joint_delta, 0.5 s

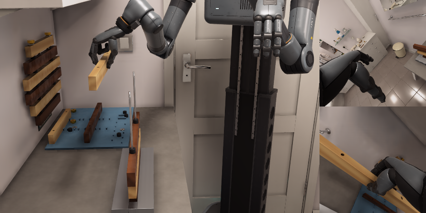R joints 12 21 -16 114 -21 -106 67, 532 -318 370, 7 -12 -99, 55 -82 13, 16, tips 17 30 124, 25 62 125, 6 63 124, -13 42 57. L joints 20 8 -12 128 -10 -115 30, 509 215 464, 0 0 -100, -94 -33 0, 96, tips 17 13 122, 29 -106 123, 6 -107 125, -18 -107 121. Torso joints 896. Camera 1424 490 627, -79 -51 -33, -54 84 -2

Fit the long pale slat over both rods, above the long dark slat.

R660406423382457415537485t503526490i499484494m500488494r500499500 L500500500501500499500500
